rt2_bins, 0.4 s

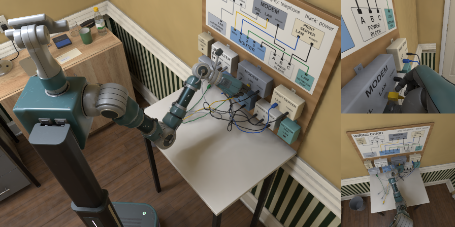R 365 -659 258, 42 -62 -66, -76 -64 12, 14, tips 15 27 124, 15 67 126, 6 43 75, -10 40 66, -21 39 59. Base. Camera -626 -485 1248, 64 11 -76, 8 -99 -8

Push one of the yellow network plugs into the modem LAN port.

0 127 128 126 121 122 128 219 128 128 128 128 128 128 128 128 128 128 128 128 128 128 128 128 128 128
